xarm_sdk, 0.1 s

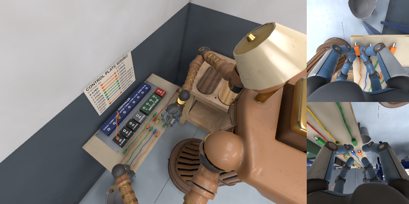R 410 -6 79, 17 47 -87, -45 82 35, 42, tips 0 -31 179, 31 0 179, 0 31 179, -31 0 179. L 469 501 23, 1 0 -100, 77 64 0, 12, tips 0 17 176, 16 -6 175, 4 -15 176, -15 7 175. Base. Camera 230 510 1221, 28 -46 -84, -86 -50 -1
right.set_servo_cartesian([409.7, -5.7, 79.5, 157.9, 20.5, -159.1])
right.set_gripper_position(184)
right.move_thumb(0.0, -31.4, 178.7)
right.move_index(30.8, -0.2, 178.6)
right.move_middle(-0.3, 30.6, 178.7)
right.move_ring(-31.0, 0.0, 178.6)
left.set_servo_cartesian([469.5, 500.9, 22.5, 179.7, 0.3, 129.8])
left.set_gripper_position(51)
left.move_thumb(0.0, 16.7, 176.1)
left.move_index(15.9, -6.0, 174.8)
left.move_middle(4.1, -14.6, 175.6)
left.move_ring(-15.1, 7.1, 175.1)
base.move(0.0, 0.0, 0.0)

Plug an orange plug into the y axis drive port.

right.set_servo_cartesian([409.5, -5.9, 79.7, 157.9, 20.5, -159.1])
right.set_gripper_position(183)
right.move_thumb(0.0, -30.8, 178.8)
right.move_index(31.1, -0.1, 178.7)
right.move_middle(-0.3, 30.9, 178.8)
right.move_ring(-31.1, 0.0, 178.7)
left.set_servo_cartesian([468.1, 495.6, 48.8, 179.7, 0.3, 129.8])
left.set_gripper_position(0)
left.move_thumb(0.0, -8.7, 157.8)
left.move_index(-18.4, 3.5, 149.4)
left.move_middle(-1.7, 20.0, 147.9)
left.move_ring(19.2, -3.2, 148.7)
base.move(0.2, -0.1, 0.0)
